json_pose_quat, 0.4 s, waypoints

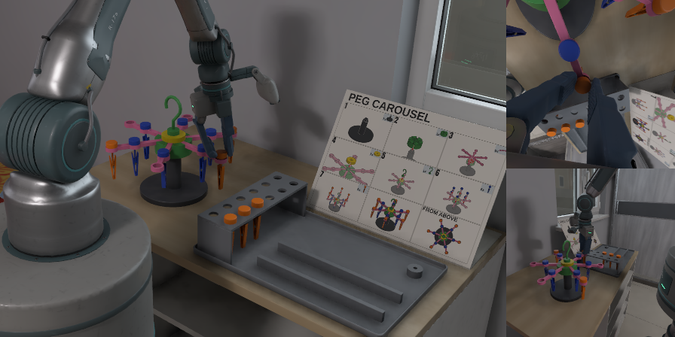R 581 -33 157, 8 -13 -99, 69 -70 15, 24. Base. Camera -744 -704 835, 82 37 -44, 43 -90 3
{"arm": {"position": [0.581, -0.033, 0.157], "rotation": [0.076, 0.923, 0.377, 0.013], "gripper": 0.024}, "base": [0.000, 0.000, 0.000]}

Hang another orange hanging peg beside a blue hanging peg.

{"arm": {"gripper": 0.033}}
